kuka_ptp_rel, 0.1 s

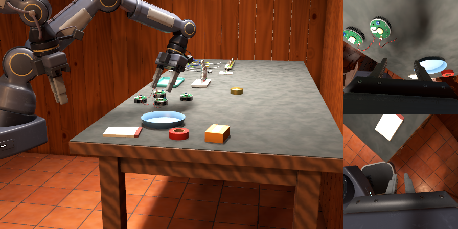R joints -49 42 1 88 -8 56 -29, 370 163 141, 2 20 -98, 99 -12 0, 17. L joints 64 35 -12 58 9 98 16, 233 627 83, -1 -50 -86, 100 0 -1, 70. Torso joints 441. Camera 1342 -353 384, -71 66 -26, 68 73 -1

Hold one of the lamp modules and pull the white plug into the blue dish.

L: PTP_REL {A1 3.16, A2 3.11, A3 -0.05, A4 -5.29, A5 2.16, A6 4.28, A7 0.68}
